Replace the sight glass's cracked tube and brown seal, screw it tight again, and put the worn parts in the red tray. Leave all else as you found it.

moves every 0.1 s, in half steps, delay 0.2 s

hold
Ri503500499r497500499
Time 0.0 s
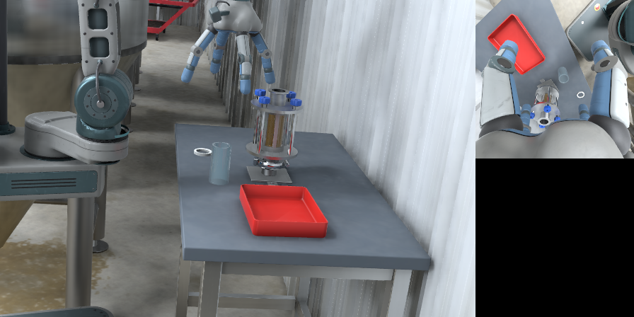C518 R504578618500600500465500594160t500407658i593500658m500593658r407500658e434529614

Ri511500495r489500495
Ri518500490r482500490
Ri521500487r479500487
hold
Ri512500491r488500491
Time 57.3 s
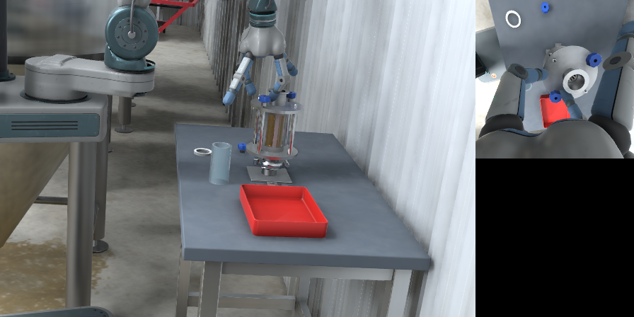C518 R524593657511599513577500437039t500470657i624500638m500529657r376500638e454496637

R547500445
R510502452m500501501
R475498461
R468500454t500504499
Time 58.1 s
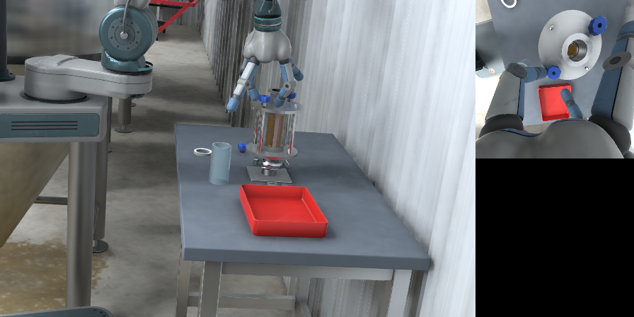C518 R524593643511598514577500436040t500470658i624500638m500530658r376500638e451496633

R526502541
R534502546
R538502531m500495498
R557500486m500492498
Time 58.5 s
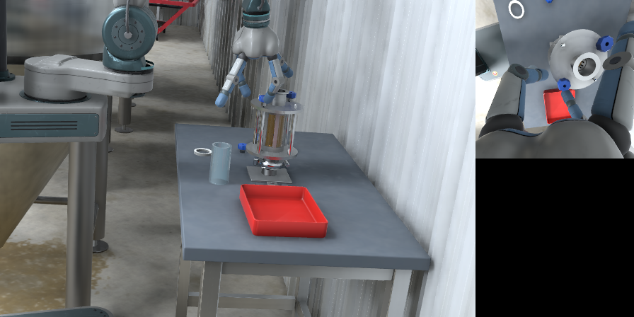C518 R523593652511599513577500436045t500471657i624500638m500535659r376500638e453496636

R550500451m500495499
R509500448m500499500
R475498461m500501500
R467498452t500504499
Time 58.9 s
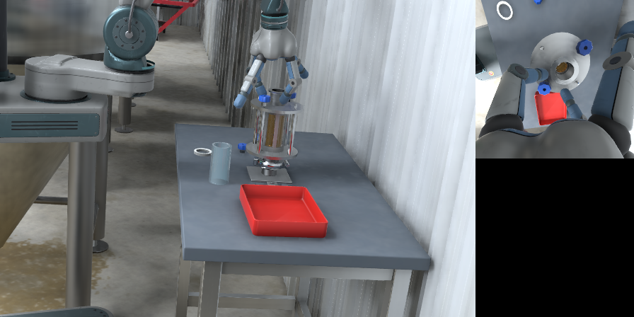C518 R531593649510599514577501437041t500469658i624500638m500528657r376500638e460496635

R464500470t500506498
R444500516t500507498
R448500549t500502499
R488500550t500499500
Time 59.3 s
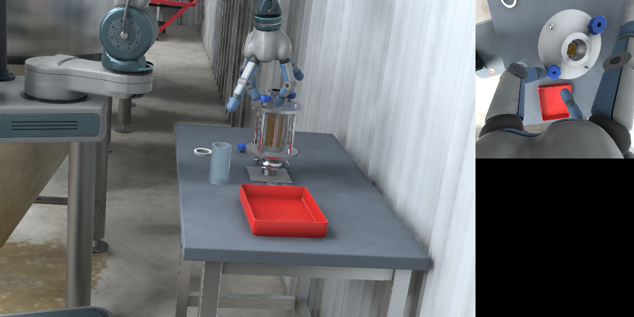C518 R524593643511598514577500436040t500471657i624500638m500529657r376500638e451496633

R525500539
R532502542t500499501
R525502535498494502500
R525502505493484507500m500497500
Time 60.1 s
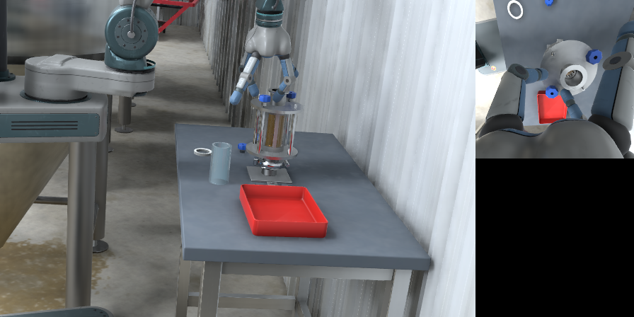C518 R527593653505599509584500446040t500470658i624500638m500529658r376500638e460496638

R495500491489480506500
R497500496
hold
hold
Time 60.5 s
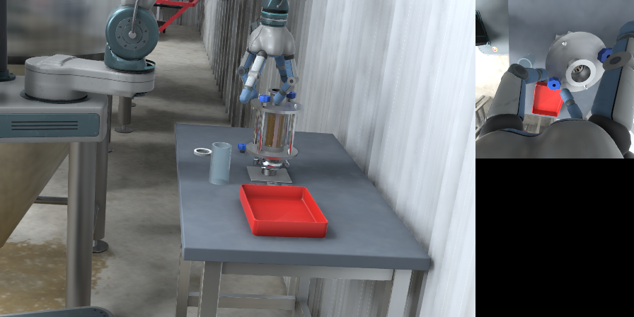C518 R526593650500600501592500460040t500470658i624500638m500529658r376500638e461497639

hold
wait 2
Rt500506500m500495500
hold
Rt500506500m500495500
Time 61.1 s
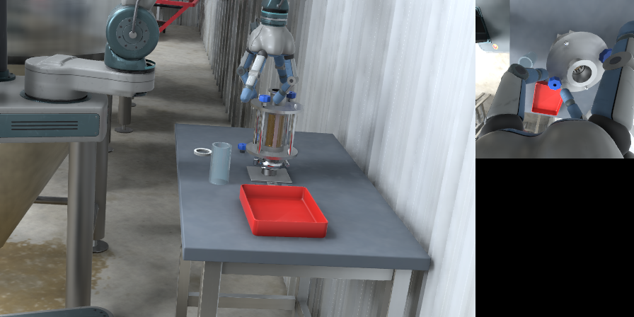C518 R526593650500600501592500460037t500472658i624500638m500528658r376500638e461497639

Rt500506500m500495500
Rt500506500m500495500
Rt500503500m500495500
Rt500503498m500497498
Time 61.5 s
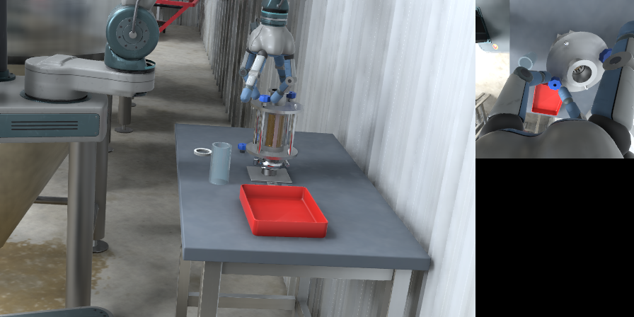C518 R526593650500600501592500460024t500479658i624500638m500522658r376500638e461497639

Rt500507496i498500501m500491495r502500502
Rt500510495i495500505m500486493r506500505
R500500500t500510495i493500506m500484492r507500506
R500500500500496500500i493500505r507500506
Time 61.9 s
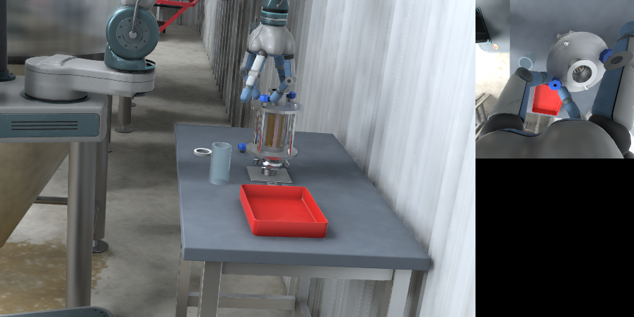C518 R526593650500600501592500460022t500480657i622500640m500521657r378500640e461497639

R500500500500484500500i493500505r507500505
R500498500500470500500i493500505r507500505
R500496500500462500500i493500505r507500505
R500494500500464500500i493500505r507500505
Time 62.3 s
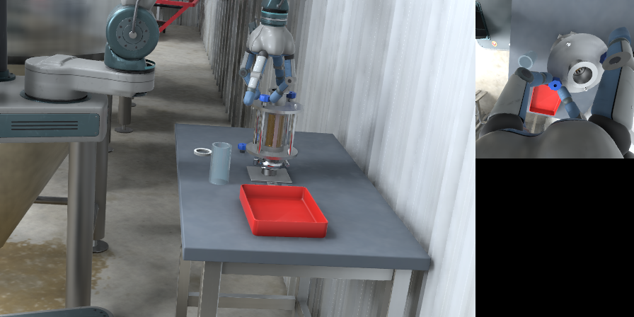C518 R525593650500600500596500471021t500481657i613500647m500521657r387500647e461497638

R500486500500478500500i493500504r507500505
R500476500i493500504r505500503
R498466500i494500503r501500500
R494458503500506500500i494500503r498500499e481498490
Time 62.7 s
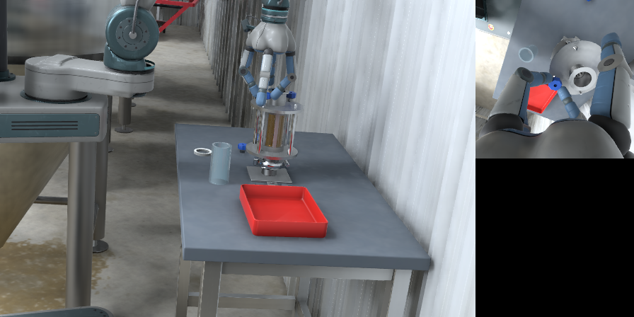C518 R525590650500600500599500487021t500481657i605500652m500521657r395500653e460496637

R479458513500512500500i495500502r501500501
R460462521500518500500
R438472536500524500500t500509496i498500501r499500499
R423486546500528500500r496500497
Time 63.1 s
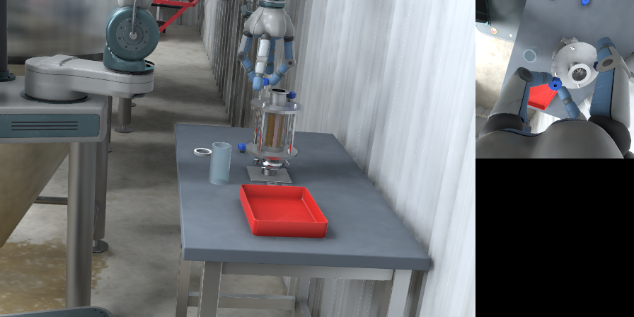C518 R521582652500600500598500480021t500481657i598500655m500521657r395500653e454496636

R423502546500526502500
R433516539500524502500r500500499
R448538531500524502500r504500502
R459560526500524502500r506500504
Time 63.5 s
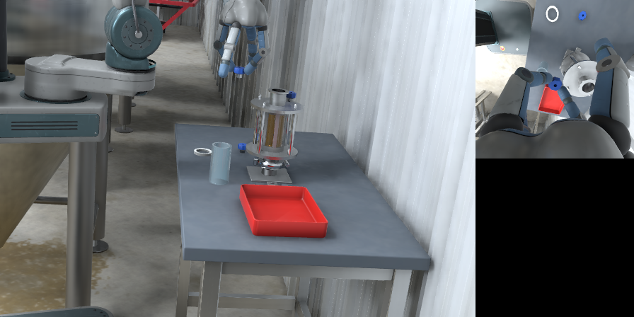C518 R506581661501600500592500462021t500481657i598500656m500521657r392500651e441496637

R470580520500526502500r507500504
R476592515500530500500
R481594511500528500500r501500500
R485590508502522500500r501500500e561494504
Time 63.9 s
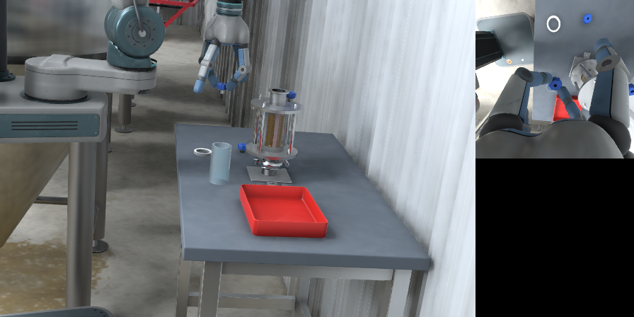C518 R499597665500600500583500444021t500481657i598500656m500521657r399500655e442496641

R491592505502514500500r502500501e583498489
R492598501e593508504
R494600503500502500500e592520524
R497596504e587530533
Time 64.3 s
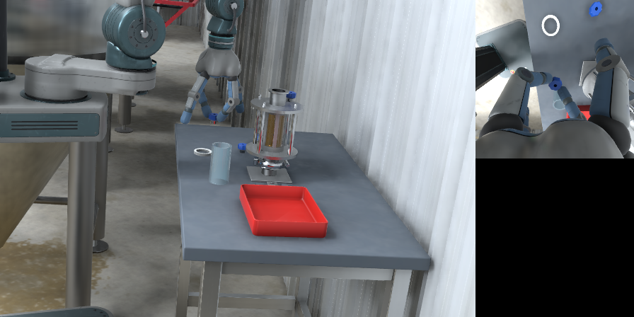C518 R497617666499600500576500435021t500481657i598500656m500521657r401500655e458496642

R498584500e571536531
R500570500e554536527
R500550502e537530519
R502532500e524520511
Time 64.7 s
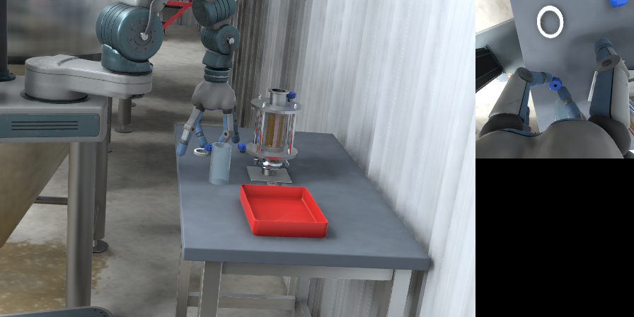C518 R496635667499600500576500435021t500481657i598500656m500521657r402500656e473503650

R500516498e511512505
R500506500
hold
R500500500
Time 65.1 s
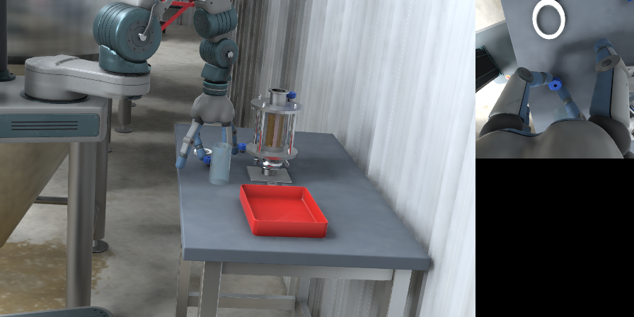C518 R496639667500600500576500435021t500481657i598500656m500521657r402500656e476506651

hold
Rt500506498m500489495
Rt500502499m500497498
Rt500499500m500501500
Rt500497500m500503500
Rt500494500i502500499m500505500r498500499
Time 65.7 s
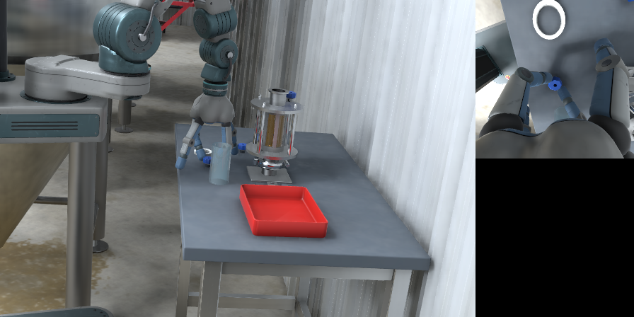C518 R496639667500600500576500435023t500480657i598500656m500522657r402500656e476506651

Rt500491500i513500493m500508500r487500492
Rt500494500i518500489m500505500r482500489
Ri517500489r481500487
R500496500i513500490r487500490
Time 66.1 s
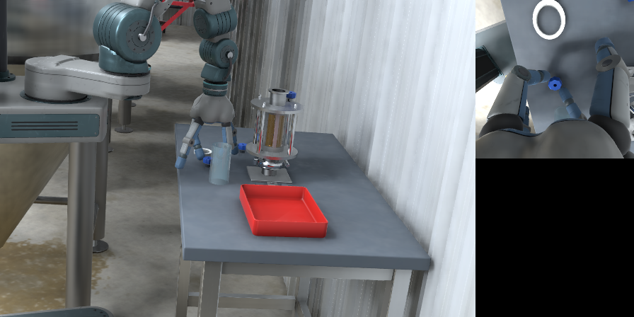C518 R496639667500600500576500435037t500472657i605500652m500528657r395500652e476506651

R500482500i509500493r491500493
R500464500i507500495e468482468
R500442500r497500497e451476448
R502424498i502500498e441472437
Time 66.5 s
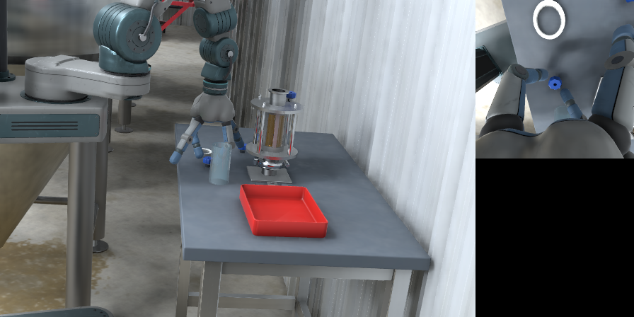C518 R496637667500600500576500435039t500471657i621500641m500529657r378500640e473505648

R502406500e435470432
R504396501
R506388501500498500500
R508388501
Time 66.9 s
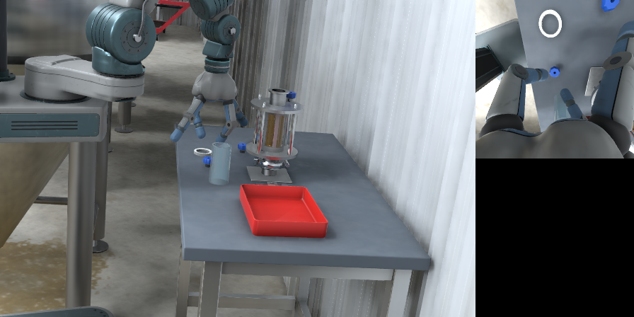C518 R497620667500600500576500435039t500471657i624500638m500529657r376500638e460499635

R510388501
R512392500
R516402502
R520416501
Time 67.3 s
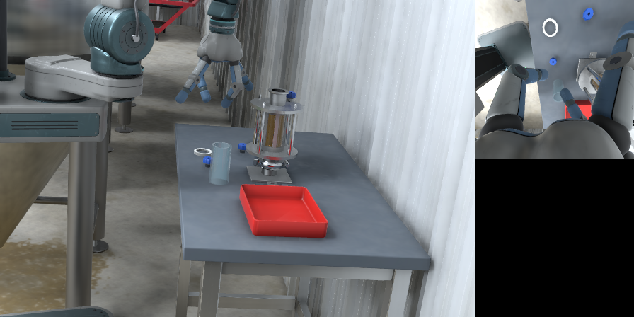C518 R498596667501600501577500436039t500471657i624500638m500529657r376500638e449496626

R529438502
R541462503
R559482504
R579494506500498500500
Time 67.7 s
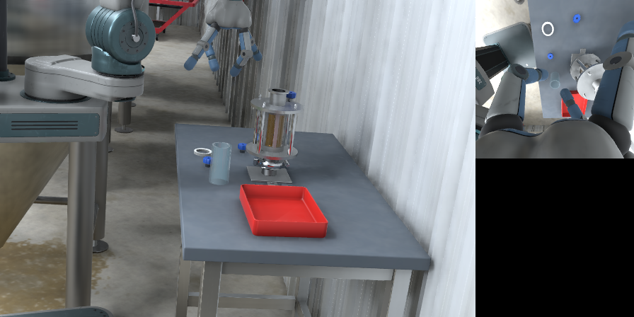C518 R503581667500600501577500436039t500471657i624500638m500529657r376500638e448495625

R596500508
R606502508
R608504508
R601510505
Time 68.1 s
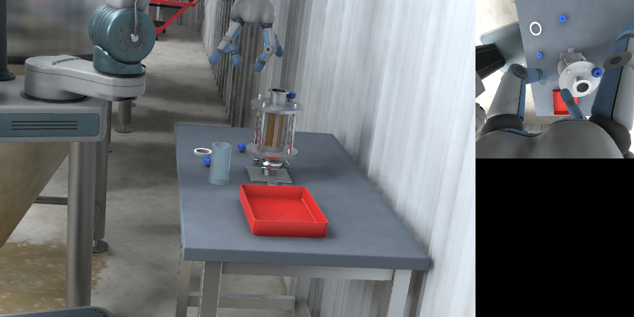C518 R520579668499600501577501436039t500471657i624500638m500529657r376500638e462498634

R581522505
R559536504498500498500
R535546503494500503500
R519550504491500505500
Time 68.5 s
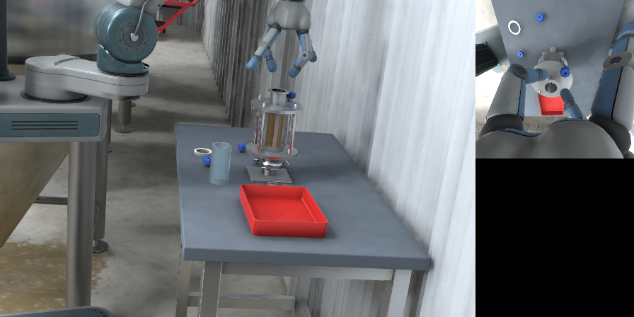C518 R539582670499600500577501436039t500471657i624500638m500529657r376500638e476503641

R506546503489500508500
R502536502489500508500
R500520500
hold
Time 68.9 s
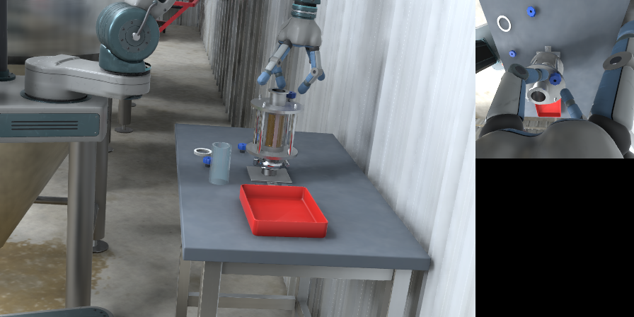C518 R542592670494600494577501436039t500471657i624500638m500529657r376500638e483508647

hold
hold
hold
hold
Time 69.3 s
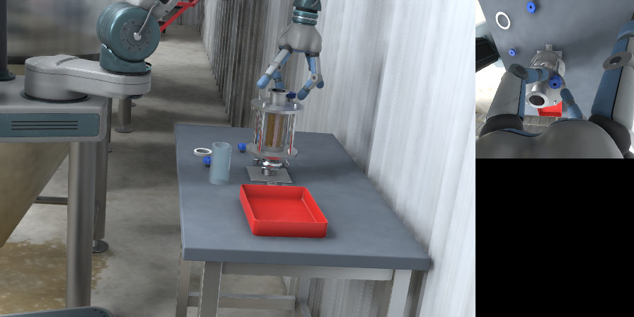C518 R542594670493599492577500436039t500471657i624500638m500529657r376500638e483508647

hold
hold
R513500510
R526500517
R538500509
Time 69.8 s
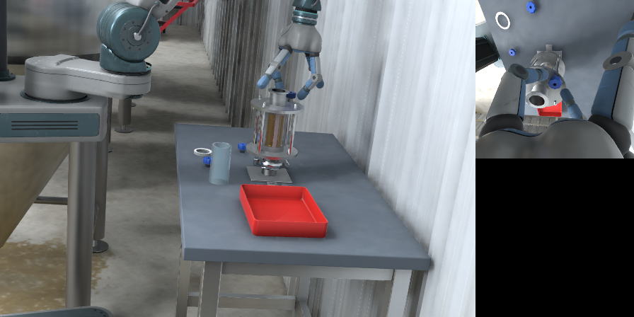C518 R543593670493599492577500436039t500471657i624500638m500529657r376500638e484509648

R535500493
R507500477
R478500471
R466498460
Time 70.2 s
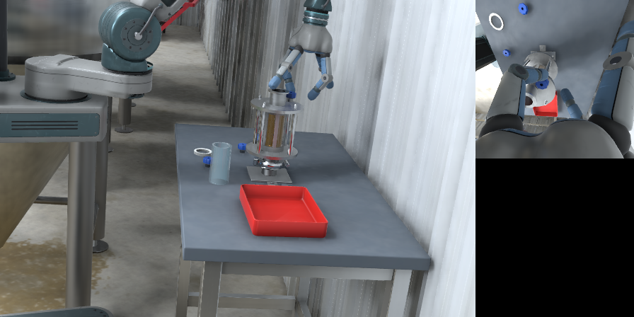C518 R549594670493599492577500436040t500470657i624500638m500529657r376500638e488512649

R465500452
R454502488e467482476
R440500534t500506498
R467498553t500502499
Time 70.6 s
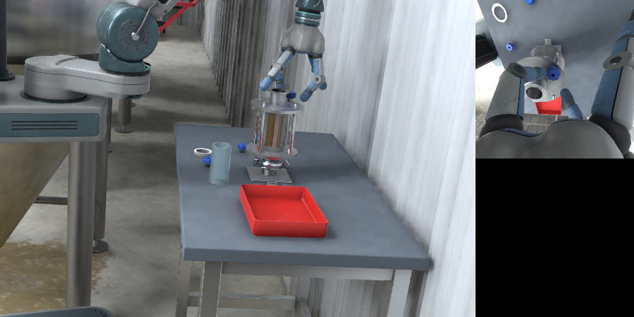C518 R541594664493599492577500436041t500470658i624500638m500529657r376500638e482507644

R510498543t500500501
R534502540t500499501
R534502544m500495499
R546500510m500493499
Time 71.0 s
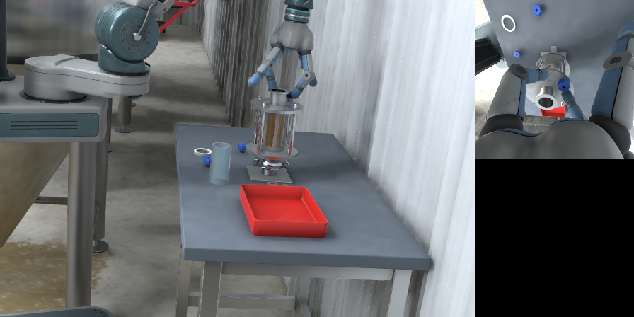C518 R540593673493599492576500436045t500471658i624500638m500535659r376500638e482508648

R560500464500498500500m500493498
R533502445m500498500
R490502455m500501500
R466498460
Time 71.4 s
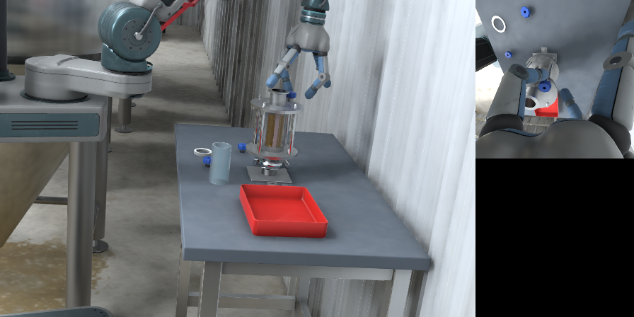C518 R549594670493599492577501437039t500470658i624500638m500528657r376500638e488512649

R466500454t500503499
R454500486t500506498
R440500534t500506498
R467498553t500502499
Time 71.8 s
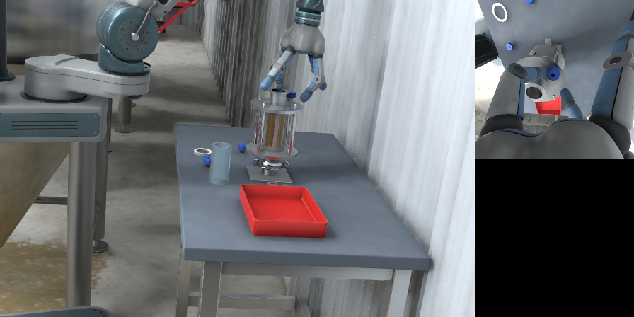C518 R541594664493599492577500436041t500470658i624500638m500529658r376500638e482507644

R510500545t500499500
R534502540
R534502544m500495499
R546500510m500493498
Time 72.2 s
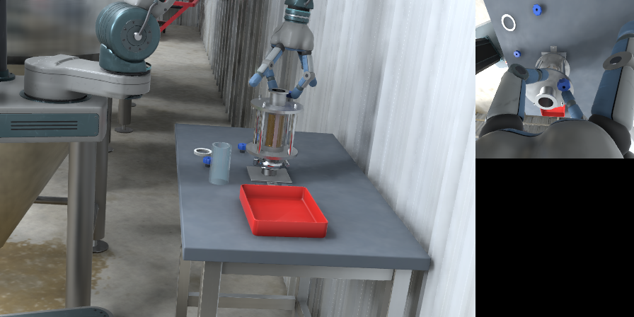C518 R540593673493599492577500436044t500471657i624500638m500535659r376500638e482508649

R560498464m500493498
R533500445m500499499
R490500455m500501500
R466498460e473482461
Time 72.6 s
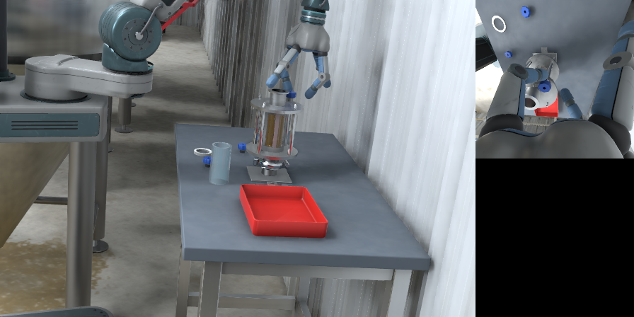C518 R549593670493599492577501437039t500470657i624500638m500528657r376500638e488511650

R466500454t500504499
R454502486t500506499
R440500534t500506499
R465498555t500501500
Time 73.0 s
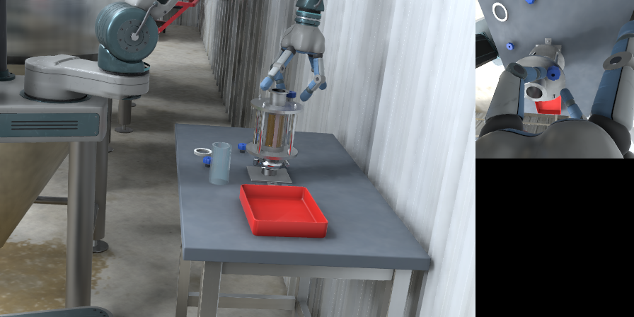C518 R541593664493599492577500436040t500470658i624500638m500529657r376500638e482507643

R510500545
R534502540t500499500
R534502544m500495499
R546500510
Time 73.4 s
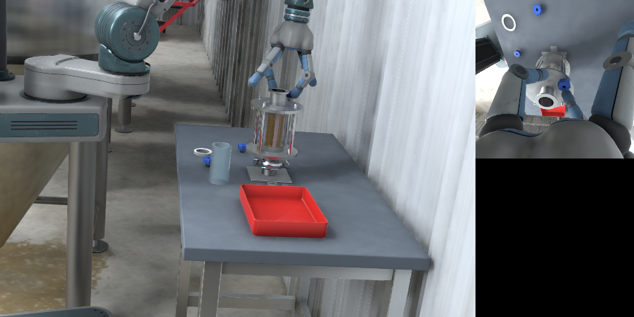C518 R540593673493599492577500436044t500471657i624500638m500535659r376500638e482508648

R560500464m500493498
R533502447m500498500
R490500455m500501500
R466496460m500501500
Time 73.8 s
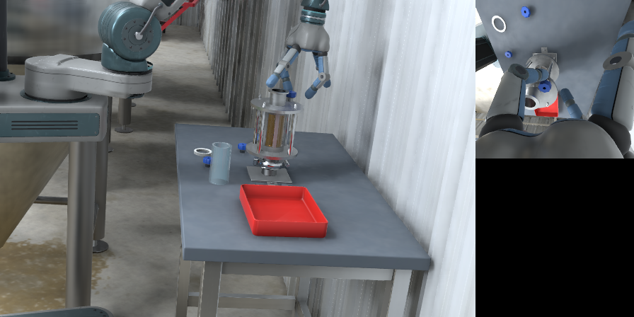C518 R549594670493599492577501437039t500470658i624500638m500528657r376500638e488512649

R466500454
R454500488t500506498
R442500534t500506498
R467498553t500501499
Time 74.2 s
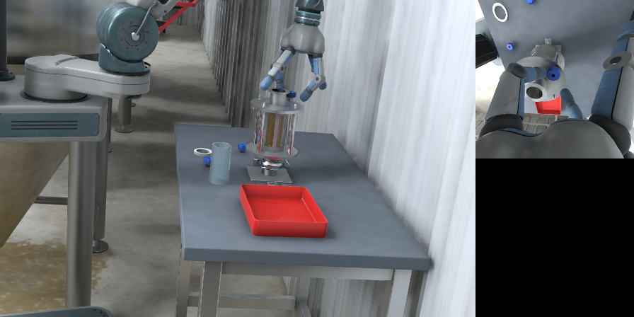C518 R541593664493599492577500436040t500470658i624500638m500529657r376500638e482507644

R508500545t500499500
R532502540t500499501
R534502544m500495499
R548500510m500493498
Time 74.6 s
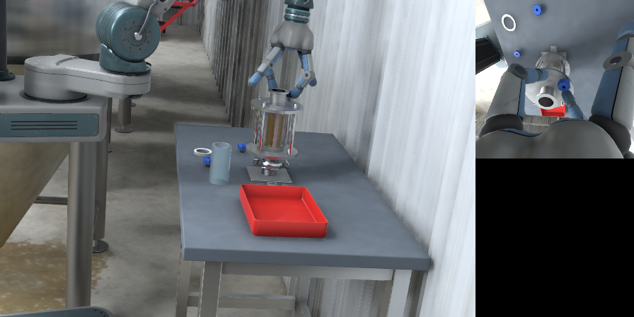C518 R540593673493599492577500436045t500471657i624500638m500535659r376500638e482507649

R560500464m500493498
R533500445m500498500e517514474
R490500455
R466498460m500501501
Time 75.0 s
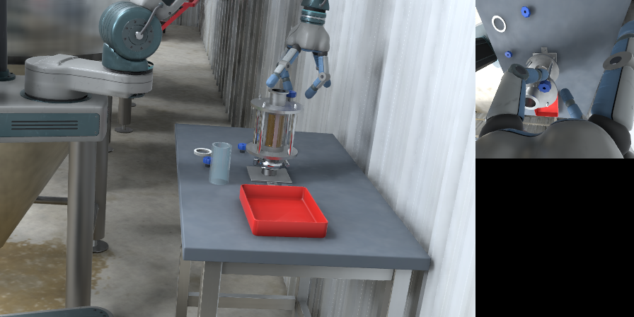C518 R549593670493599492577501437039t500470658i624500638m500528657r376500638e488512649

R466500454m500501500
R454502488t500506498
R442500534t500506498
R467498555t500502499
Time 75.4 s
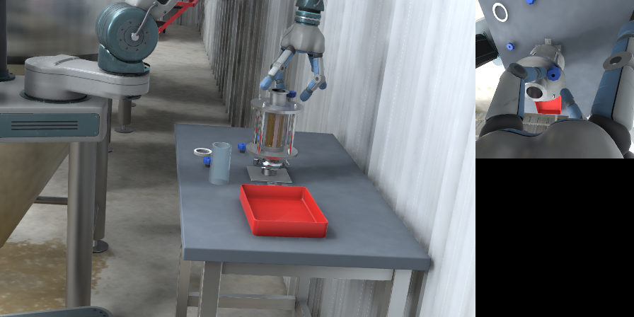C518 R541593664493599492577500436040t500470658i624500638m500529658r376500638e482507643

R510500545t500499500
R532502540
R532502544m500495499
R546500510m500493498
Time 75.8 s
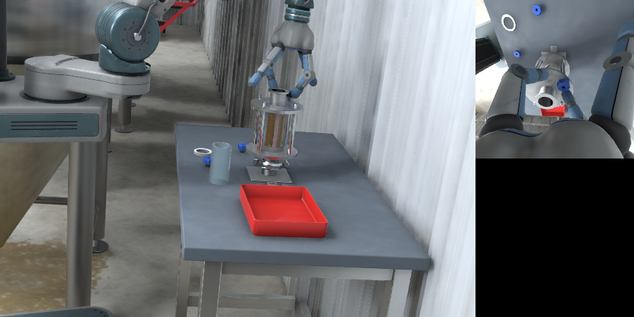C518 R540593673493599492577500436045t500471657i624500638m500535659r376500638e482508648

R560500464m500493498
R533500445m500498499
R490500455m500501500
R466498460
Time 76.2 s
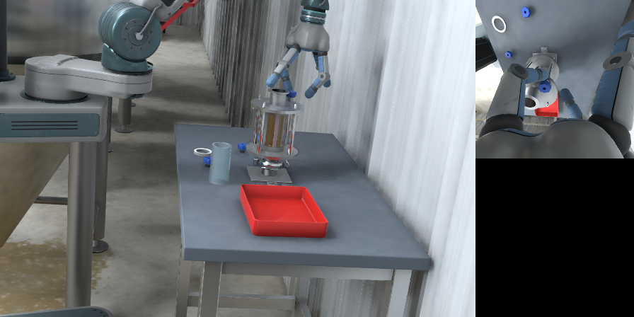C518 R549593670493599492577501437039t500470657i624500638m500528657r376500638e488512650

R466500454t500504499
R454500488t500506499
R442500534t500506499
R467498555t500501500
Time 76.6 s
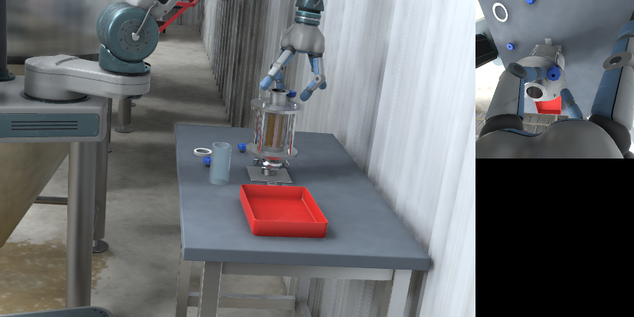C518 R541593664493599492577500436040t500470658i624500638m500529657r376500638e482507644

R510500545t500499500
R534502540m500498500
R534502544m500495499
R546500510m500493498
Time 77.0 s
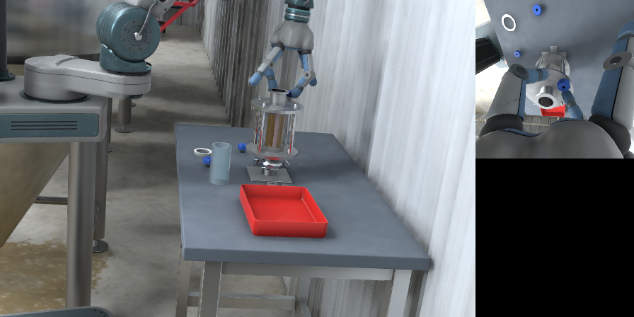C518 R540593673493599492577500436045t500471657i624500638m500535659r376500638e482507649

R560500464
R533500445m500499500e517512474
R490500455
R466498460
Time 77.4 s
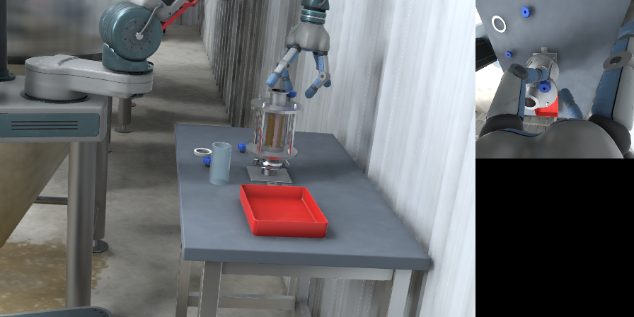C518 R549593670493599492577501437039t500470658i624500638m500529657r376500638e488512650

R471500451
R487502459t500506499
Rt500507498
hold
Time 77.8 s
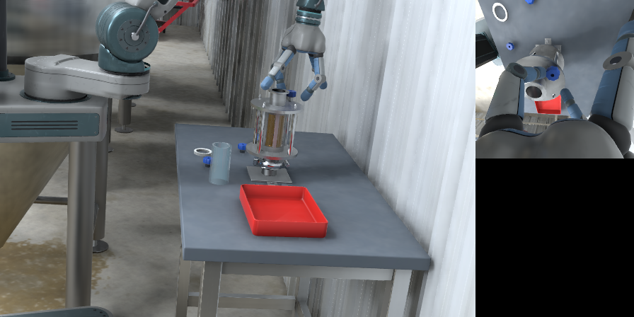C518 R543593663493599492577500437042t500468658i624500638m500529658r376500638e483508643

R498500502
hold
R482498516
R451498541
